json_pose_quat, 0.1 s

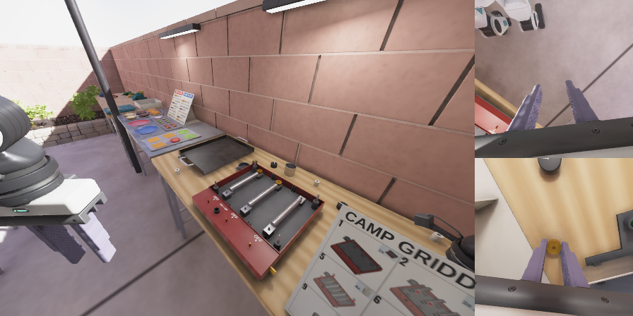R 291 -442 887, 0 0 -100, 13 -99 0, 26. L 330 270 1065, 0 0 -100, 0 100 0, 47. Base. Camera 159 -3 1380, 85 -3 -52, -3 -100 0
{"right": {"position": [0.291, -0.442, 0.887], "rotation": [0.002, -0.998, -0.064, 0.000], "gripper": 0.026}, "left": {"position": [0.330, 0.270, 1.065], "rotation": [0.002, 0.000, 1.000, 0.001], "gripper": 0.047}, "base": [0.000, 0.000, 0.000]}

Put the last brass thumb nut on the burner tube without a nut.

{"right": {"position": [0.331, -0.423, 0.896], "rotation": [0.002, -0.976, -0.219, 0.000], "gripper": 0.000}, "left": {"rotation": [0.002, 0.000, 1.000, 0.002]}}
